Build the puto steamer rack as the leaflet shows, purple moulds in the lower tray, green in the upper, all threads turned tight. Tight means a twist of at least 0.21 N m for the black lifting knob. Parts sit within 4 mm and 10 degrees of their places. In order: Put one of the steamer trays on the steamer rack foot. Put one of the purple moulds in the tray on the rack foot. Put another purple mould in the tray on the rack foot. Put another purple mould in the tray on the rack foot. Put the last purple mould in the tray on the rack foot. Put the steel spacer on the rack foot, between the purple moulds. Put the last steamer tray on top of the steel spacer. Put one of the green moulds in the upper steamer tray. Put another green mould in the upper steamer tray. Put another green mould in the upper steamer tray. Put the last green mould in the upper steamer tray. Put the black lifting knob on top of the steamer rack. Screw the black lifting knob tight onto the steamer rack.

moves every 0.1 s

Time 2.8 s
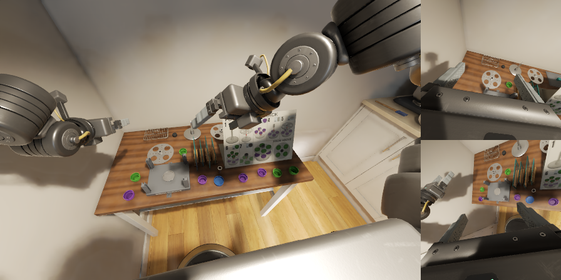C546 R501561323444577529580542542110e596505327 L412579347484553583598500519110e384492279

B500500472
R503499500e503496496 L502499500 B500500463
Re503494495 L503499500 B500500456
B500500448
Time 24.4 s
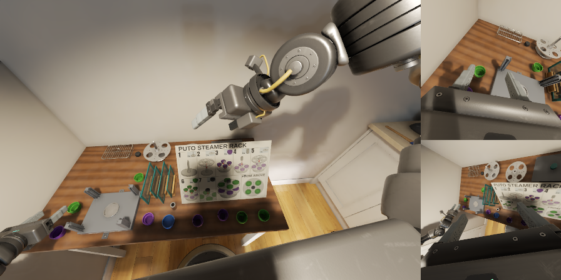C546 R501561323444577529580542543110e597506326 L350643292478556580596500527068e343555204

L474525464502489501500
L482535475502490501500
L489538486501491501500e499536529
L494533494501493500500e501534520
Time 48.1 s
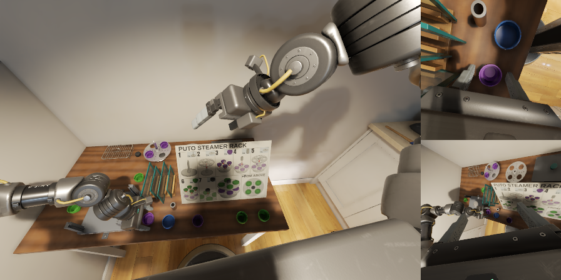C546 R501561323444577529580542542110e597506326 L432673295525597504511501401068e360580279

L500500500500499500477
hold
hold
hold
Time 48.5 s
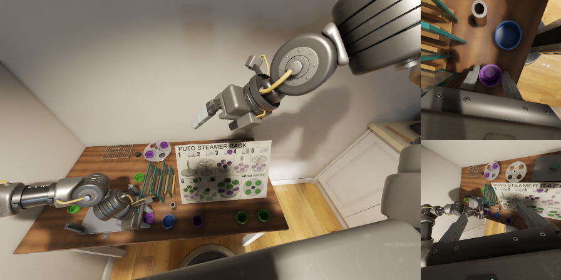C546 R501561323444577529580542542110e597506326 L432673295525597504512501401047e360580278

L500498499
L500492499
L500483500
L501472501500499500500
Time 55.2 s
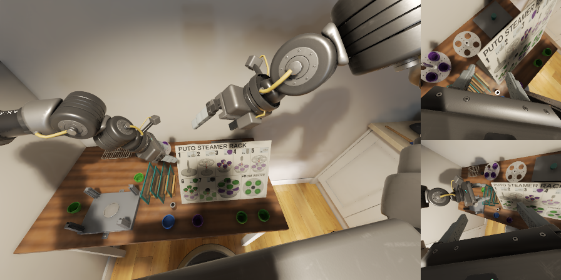C546 R501561323444577529580542542110e597506326 L462611336544583533558501418068e372545298

L533524468503518494500e501530503
L528533469502518494500e500537500
L524538469502517494500e500542497
L520541468502516494500
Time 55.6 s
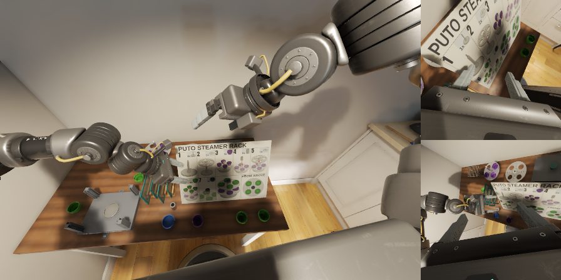C546 R501561323444577529580542542110e596505326 L474625322558578523535501406068e373560298

L517541467501515494500
L513542466501515494500
L510541464501514494500
L509540462501513495500
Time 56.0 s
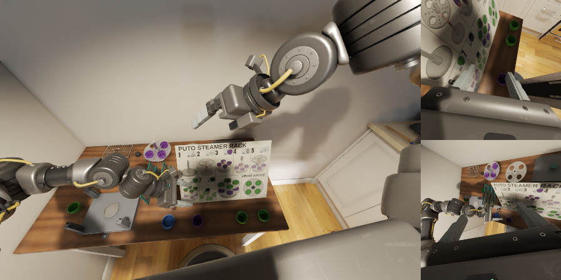C546 R501561323444577529580542542110e597505326 L480643307568572510514500401068e372580292

L509538462500513495500
L508535467500512496500
L507533474500511496500e504524489
L506527485500508497500
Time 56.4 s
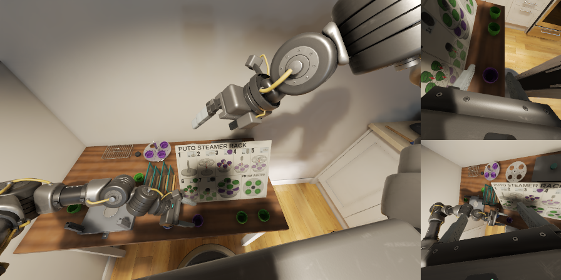C546 R501561323444577529580542542110e597505326 L483658295573568498497500400068e372593286

L503522493500506498500
L501514497
L500507499
hold
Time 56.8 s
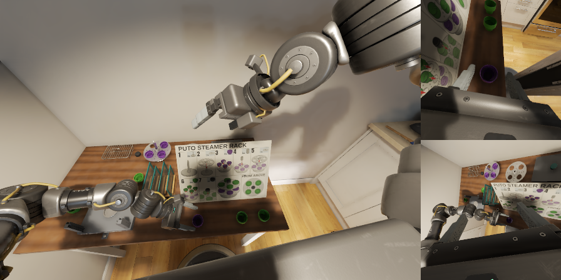C546 R501561323444577529580542542110e597505326 L484663293574567495494500400068e374597284

hold
hold
L504506500
L509512500
L510517499500499499500
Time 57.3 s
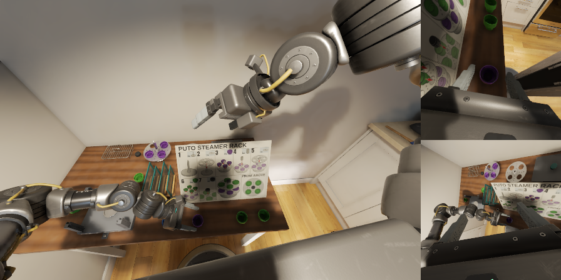C546 R501561323444577529580542542110e597505326 L485666294574567495494500400068e376599284

L508519499
L504514499
L501507500
L500502501
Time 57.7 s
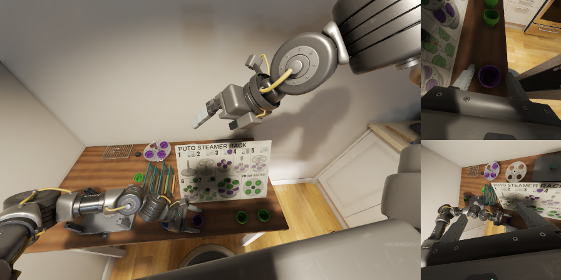C546 R501561323444577529580542542110e597505326 L488672293575567496494500400068e378604283

hold
hold
L500500500500500500476
hold
hold
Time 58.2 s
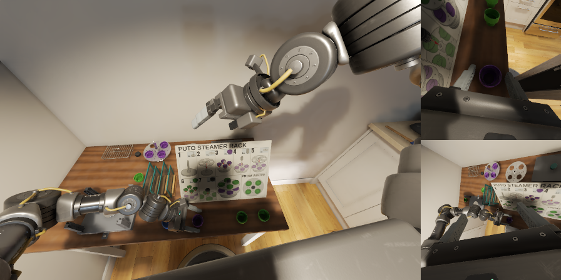C546 R501561323444577529580542542110e597505326 L488672293575567496494500400059e378604283

hold
hold
hold
L500495500
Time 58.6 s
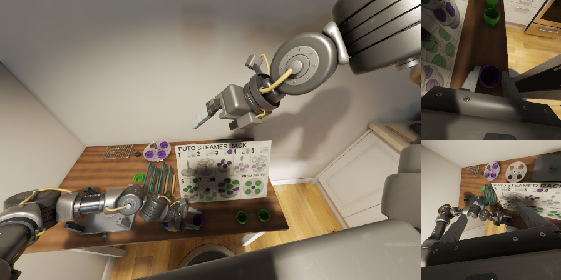C546 R501561323444577529580542542110e597505326 L488672293574567496494500400046e378604283

L500488500500499500500
L497479505500497500500
L492470511500496500500
L487462519500494500500
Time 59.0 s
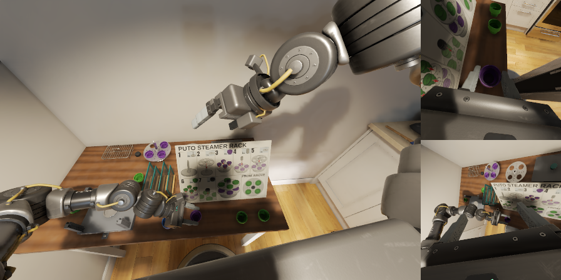C546 R501561323444577529580542542110e597505326 L485661297575567500499500400046e375599284

L484456524500492500500e482468505
L482455526500491500500e482465504
L482455528500491500500e483466502
L480457530500491500500e483465500
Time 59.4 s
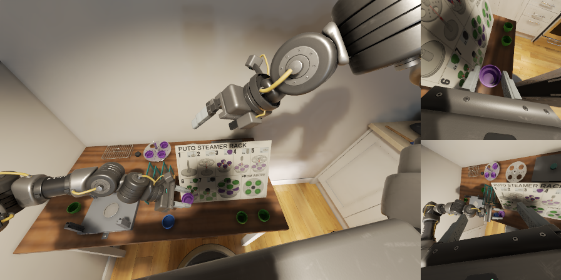C546 R501561323444577529580542542110e597506326 L477642308574567510513500401046e368585285

L478459532500491500500
L476463534500491500500
L474467537500491500500
L471473540500491500500
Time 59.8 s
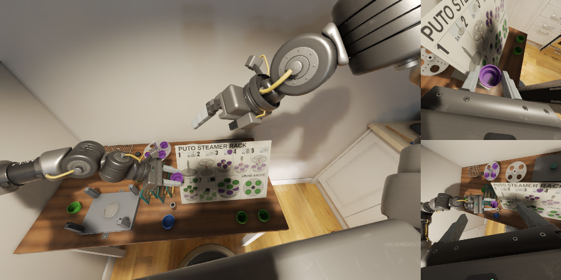C546 R501561323444577529580542542110e597506326 L466627324572567520526500404046e361572284

L470478542500491500500
L469483544501490500500
L467488546501490500500e495488496
L466494546500491500500e499490501
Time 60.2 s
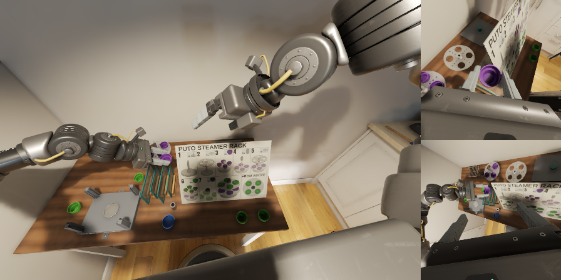C546 R501561323444577529580542542110e597506326 L452621343568567530540500408046e358565282

L466498546500491500500e501494503
L467502546500490500500e502498503
L467504546501490500500
L466507546501490501500
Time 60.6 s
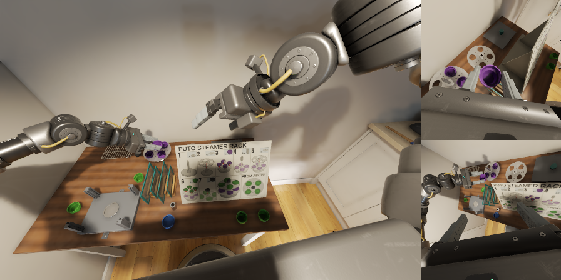C546 R501561323444577529580542542110e597506326 L438621363564566539552500415046e359564283

L467510545500491501500
L467513545500491500500
L468516544501490500500
L468520542501490501500
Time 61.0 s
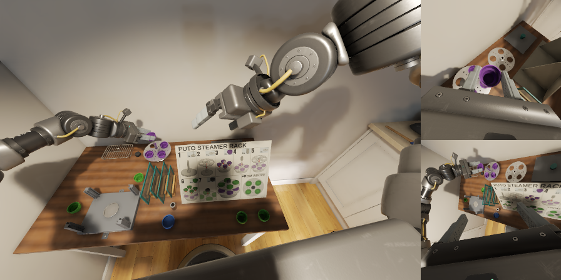C546 R501561323444577529580542542110e597505326 L423627382558566547563500422046e364566289

L468523542500490501500
L471528538500490500500
L475536534500490500500
L481542525500492501500
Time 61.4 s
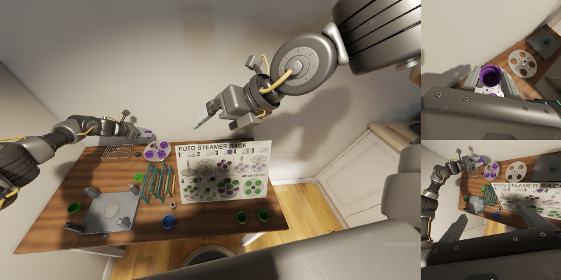C546 R501561323444577529580542542110e597505326 L411640397551567554573500432046e374572297

L489545515501494501500
L496542505501496501500
L499536500
L501524499500499500500
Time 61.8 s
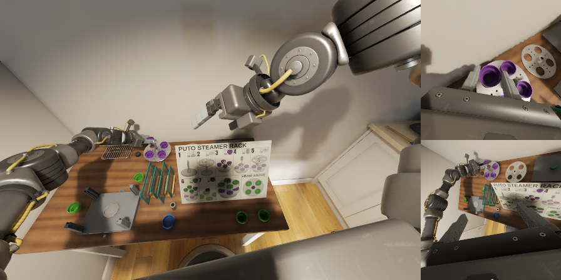C546 R501561323444577529580542542110e597506326 L409657400548567557576501435046e384582301

L501513500
L501505500
L500502500
hold
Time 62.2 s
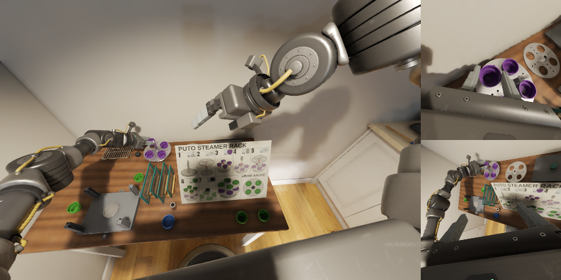C546 R501561323444577529580542542110e597506326 L409659400548567557576501436046e386585302

hold
hold
L501506499
L500512499
L500516499
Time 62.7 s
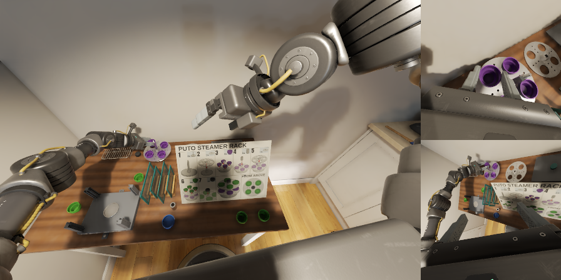C546 R501561323444577529580542542110e597506326 L409661400548567557576501435046e388586302

L500515500
L500511500
L500505500500500500508
hold
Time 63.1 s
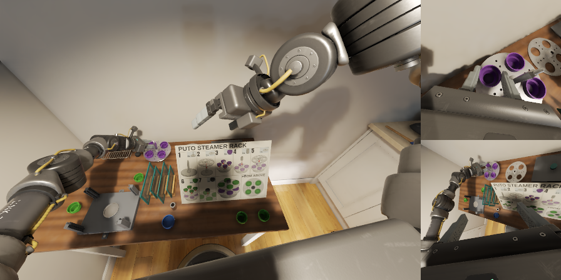C547 R501561323444577529580542542110e597506326 L409666400548567557576501435046e393589303

L500500499
hold
hold
hold
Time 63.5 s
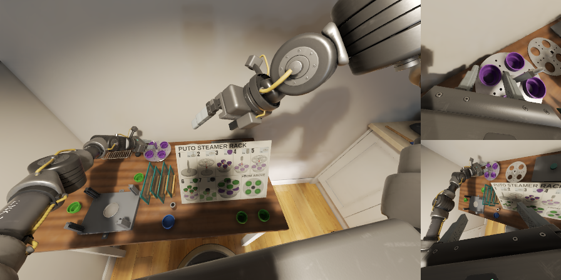C546 R501561323444577529580542542110e597506326 L409666399548567557576501435054e393589303

L500492500
L501481500
L500467500
L500457499
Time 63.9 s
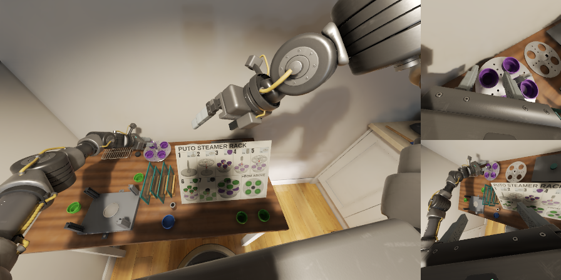C547 R501561323444577529580542542110e597506326 L409659399548567557576501435054e386584301

L503449497501499500500
L508447493501499499500
L515450485501499499500
L522457478501499499493
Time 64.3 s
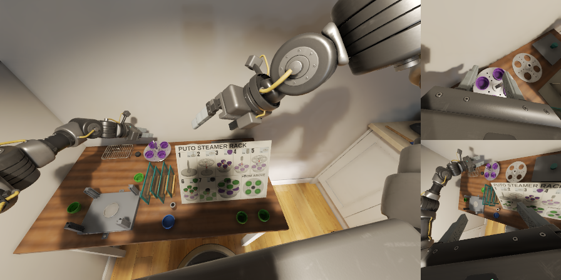C546 R501561323444577529580542542110e597506326 L412637396547566559578501437054e372573295

L530471469501499498500
L535485462
L537495458501499499500
L536498457501499499500
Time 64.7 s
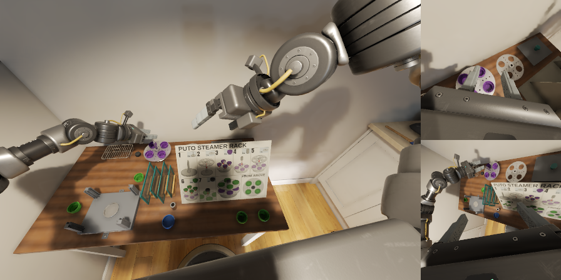C546 R501561323444577529580542543110e597506326 L426629381546564561579501439047e363572286

L532500453501499498500
L527500452501499498500e487505481
L520500453501499498500e488504481
L514500457501499499500e489505481
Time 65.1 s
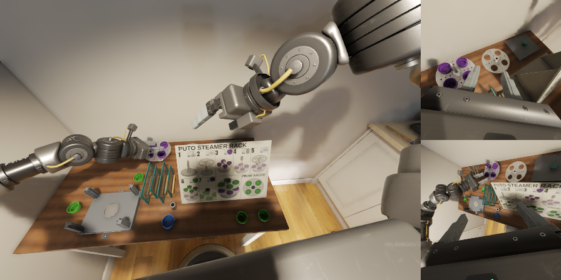C546 R501561323444577529580542543110e597506326 L438628361546562564581501441047e358574278

L509506469502499499500e493509484
L507512482502498498500
L507513484
L508511479
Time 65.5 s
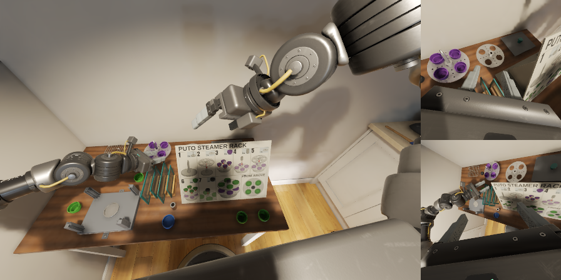C546 R501561323444577529580542542110e597506326 L441632351545560566582501443047e356579272

L511510467501500499500
L513509455
L514509448
L514509448500499500500
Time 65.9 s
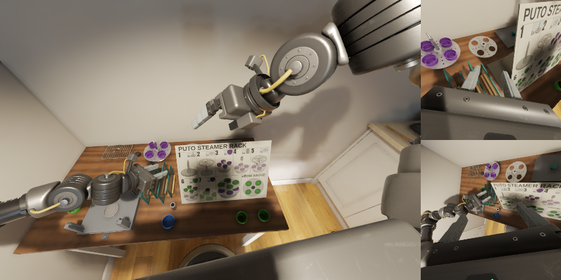C546 R501561323444577529580542543110e597506326 L447636333546559567582501443047e354586263

L515510449e500527471
L516513450501499499500e504535464
L514517459e509540461
L510524469e513539461
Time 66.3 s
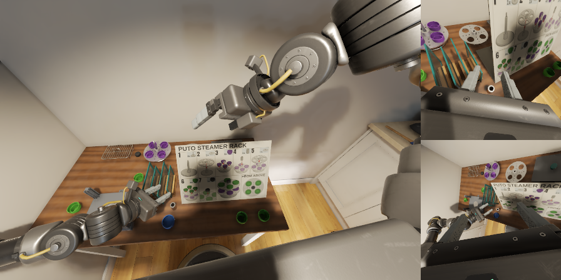C546 R501561323444577529580542542110e597506326 L453642312545558568583500444047e356600249

L506535481501499500500e515534467
L503543491e515527476
L502540497e511518486
L501530499e507511493
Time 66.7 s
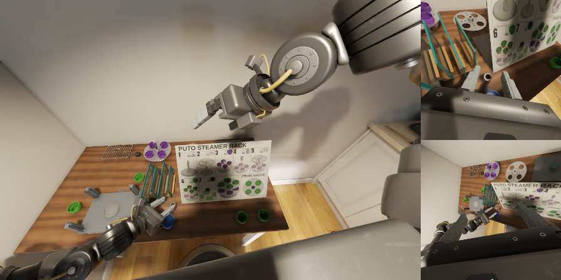C546 R501561323444577529580542542110e597506326 L455658307544558569584501445047e361611239

L500519500e504506497
L500509500e502503499
Le500501500
hold
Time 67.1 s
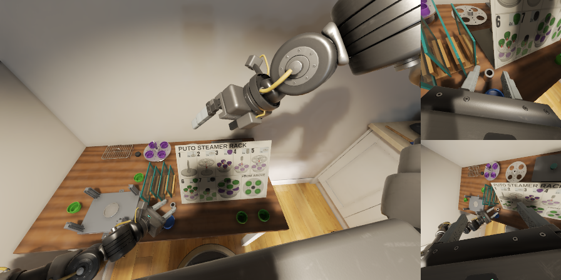C546 R501561323444577529580542542110e597505326 L455663307545558569584501445047e363613238

hold
hold
hold
L502506504500500499500
L504512507
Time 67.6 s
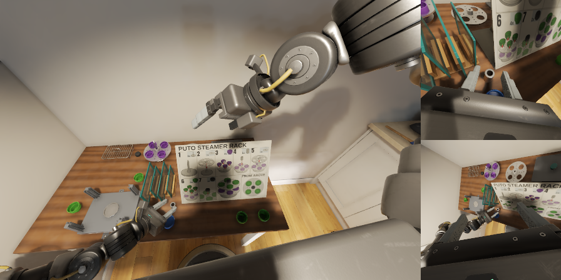C546 R501561323444577529580542543110e597505326 L455665308545557569584500445047e363613238

L506517508
L505519507
L503514504
L501507501
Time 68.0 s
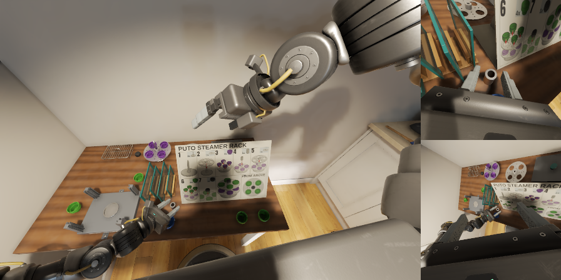C547 R501561323444577529580542542110e597505326 L457671310545557569584500445047e366617240

hold
hold
L500500500500500500473
hold
hold
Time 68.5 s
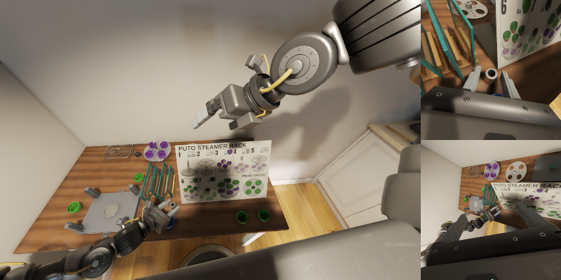C546 R501561323444577529580542542110e597505326 L457671310545557569584500445036e367617240

hold
hold
hold
L500498500
L501491498
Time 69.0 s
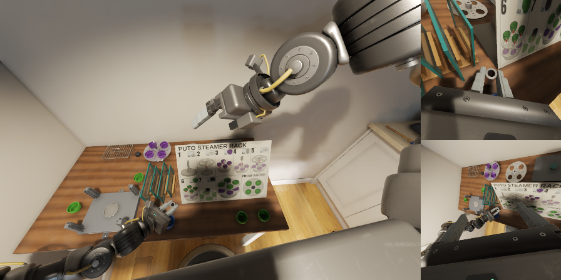C546 R501561323444577529580542542110e597505326 L457671310545557568584500445024e367617240

L502482496
L503470493
L504460492e494492500
L504457493e494492503
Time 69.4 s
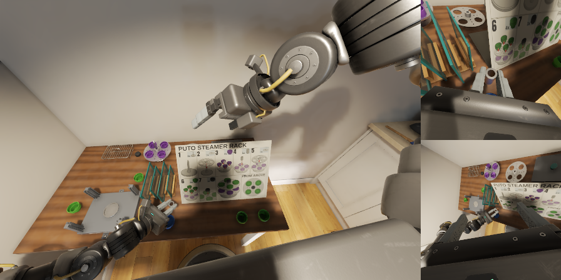C546 R501561323444577529580542542110e597506326 L458659308545557568584500445024e364615239

L503461499e495492508
L500468515e493484525
L498472532501500499500e490472543
L494478543
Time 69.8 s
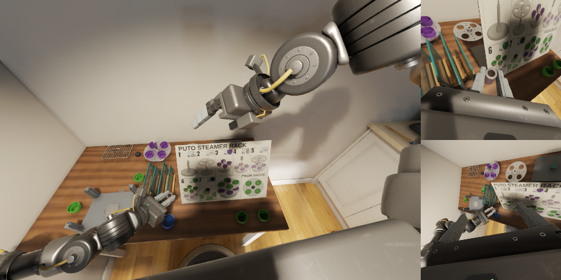C546 R501561323444577529580542543110e597506326 L458645314545556569584500445024e361608250

L491482548
L488486550
L486488551
L483490551
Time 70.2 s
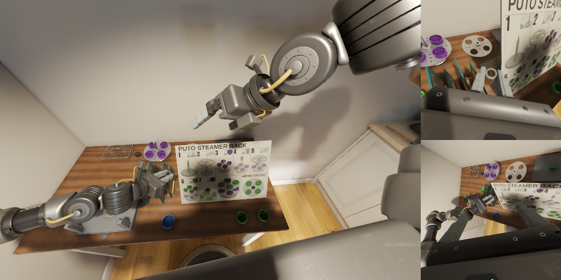C547 R501561323444577529580542542110e596505326 L453638335545556569584500445024e358592267

L482491549e502476523
L481493540
L480495526
L476497508
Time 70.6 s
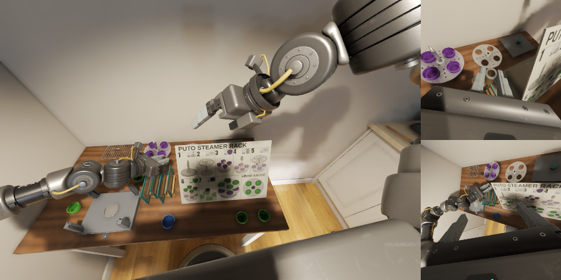C547 R501561323444577529580542542110e597505326 L445636352545557569584500445024e358584272

L472498492
L472499485
L475499488
L481500506
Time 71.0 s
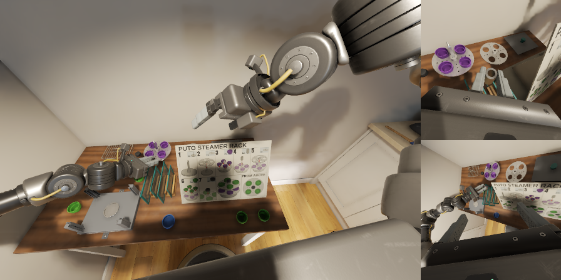C546 R501561323444577529580542543110e597506326 L434635348545556569584500445024e352581264

L487500526
L490500544
L491500552
L488500554e517495533
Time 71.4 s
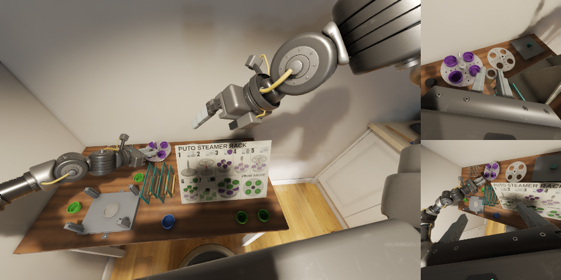C547 R501561323444577529580542542110e597505326 L428635364546556569583500445024e355580271

L485499552
L482498550
L483500544
L486501533
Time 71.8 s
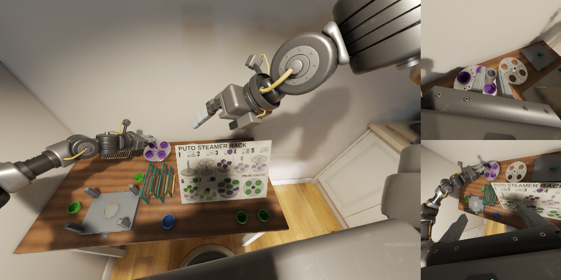C546 R501561323444577529580542542110e597505326 L421635385546556569583499445024e363578283

L490503520
L495504509
L498504502
hold
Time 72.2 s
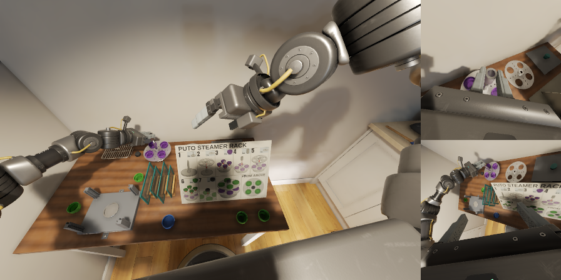C546 R501561323444577529580542542110e597505326 L419637391545556569584500445024e366579286

hold
L501500500
hold
hold
hold
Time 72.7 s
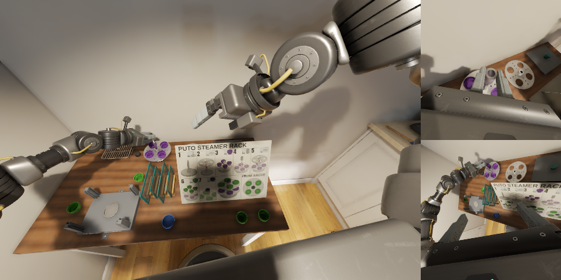C546 R501561323444577529580542542110e597505326 L419637391545556569584500445024e366579286

L499504499
L498509498
L499513499
L499514500
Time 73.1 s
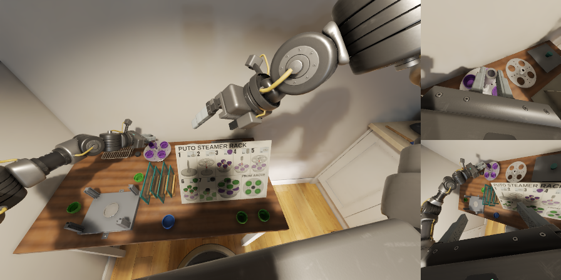C546 R501561323444577529580542542110e597505326 L418641391545556569584500445024e367581286

L500514500
L500515499
L500520499
L500524500
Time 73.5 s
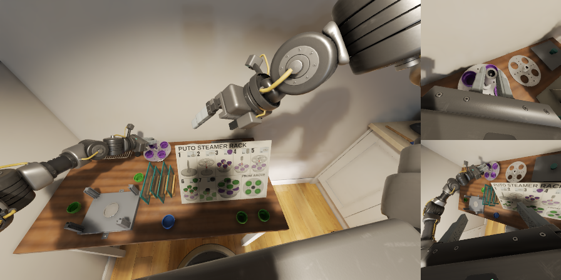C546 R501561323444577529580542542110e597505326 L418649391545556569584500445024e369585287

L500525500
L499521500
L500513499
L500506499500500500511
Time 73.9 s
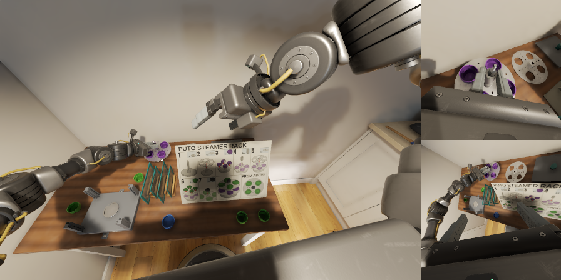C547 R501561323444577529580542542110e597505326 L418657391545556569584500445024e372590287

hold
hold
hold
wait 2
L498494496
